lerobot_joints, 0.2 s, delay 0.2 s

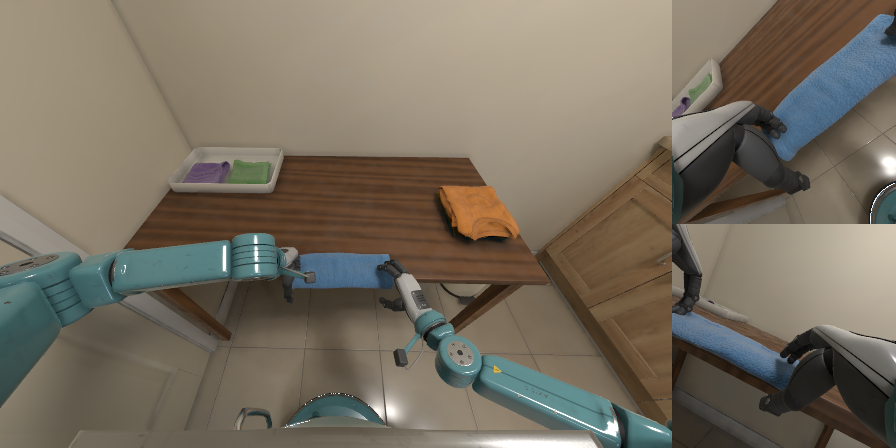R joints 10 47 -59 118 -59 -41 114, 415 -123 813, 54 41 -73, 81 -1 59, 68, tips 15 6 125, 21 88 126, 4 89 125. L joints 64 38 -84 121 35 -85 84, 409 108 836, -20 -4 -98, -98 0 20, 73, tips 15 -3 125, 21 -91 125, 4 -91 125. Torso joints 300. Base. Head 0 49. Camera 149 0 1353, 66 0 -75, 0 -100 0
{"right_j1.pos": 10.2, "right_j2.pos": 46.9, "right_j3.pos": -59.2, "right_j4.pos": 117.5, "right_j5.pos": -59.1, "right_j6.pos": -40.9, "right_j7.pos": 114.2, "right_grip.pos": 70, "right_thumb_x.pos": 15.2, "right_thumb_y.pos": 6.1, "right_thumb_z.pos": 124.7, "right_index_x.pos": 21.2, "right_index_y.pos": 88.3, "right_index_z.pos": 125.8, "right_middle_x.pos": 3.8, "right_middle_y.pos": 89.1, "right_middle_z.pos": 125.4, "left_j1.pos": 64.0, "left_j2.pos": 37.8, "left_j3.pos": -84.3, "left_j4.pos": 121.1, "left_j5.pos": 34.8, "left_j6.pos": -85.1, "left_j7.pos": 83.7, "left_grip.pos": 76, "left_thumb_x.pos": 15.1, "left_thumb_y.pos": -2.7, "left_thumb_z.pos": 124.6, "left_index_x.pos": 21.2, "left_index_y.pos": -90.8, "left_index_z.pos": 125.3, "left_middle_x.pos": 4.1, "left_middle_y.pos": -90.6, "left_middle_z.pos": 125.2, "t1.pos": 300.1, "forward.pos": 0.0, "left.pos": 0.0, "turn_left.pos": 0.0, "pan.pos": 0.0, "tilt.pos": 48.7}

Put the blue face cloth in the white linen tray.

{"right_j1.pos": 7.9, "right_j2.pos": 41.1, "right_j3.pos": -58.9, "right_j4.pos": 104.0, "right_j5.pos": -94.8, "right_j6.pos": -44.0, "right_j7.pos": 138.2, "right_grip.pos": 62, "right_thumb_x.pos": 15.2, "right_thumb_y.pos": 10.3, "right_thumb_z.pos": 124.5, "right_index_x.pos": 21.2, "right_index_y.pos": 83.9, "right_index_z.pos": 125.7, "right_middle_x.pos": 3.8, "right_middle_y.pos": 85.4, "right_middle_z.pos": 125.4, "left_j1.pos": 64.0, "left_j2.pos": 37.8, "left_j3.pos": -84.3, "left_j4.pos": 121.0, "left_j5.pos": 34.9, "left_j6.pos": -85.1, "left_j7.pos": 83.7, "left_grip.pos": 76, "left_thumb_x.pos": 15.2, "left_thumb_y.pos": -2.4, "left_thumb_z.pos": 124.5, "left_index_x.pos": 21.1, "left_index_y.pos": -90.2, "left_index_z.pos": 125.2, "left_middle_x.pos": 4.1, "left_middle_y.pos": -90.6, "left_middle_z.pos": 126.2, "t1.pos": 300.2, "forward.pos": 0.2, "left.pos": 0.0, "turn_left.pos": 0.0, "pan.pos": 0.1, "tilt.pos": 48.7}
